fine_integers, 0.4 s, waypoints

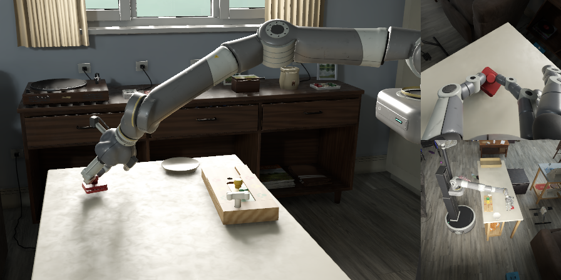R 930 -69 58, 54 -41 -74, -52 -85 9, 20, tips 0 -23 176, 30 110 168, 0 20 178, -30 109 169. Base. Camera 676 1216 563, -5 -95 -30, -100 5 0
92980,-6856,5836,26045,-6873,9725,1972,0,-2300,17625,3034,11038,16774,0,2002,17821,-3034,10897,16890,0,0,0

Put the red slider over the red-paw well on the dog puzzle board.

87135,-8207,9002,27066,-4682,10163,599,0,-1903,17534,3034,10834,16883,0,1380,17641,-3034,10831,16933,0,-2,1
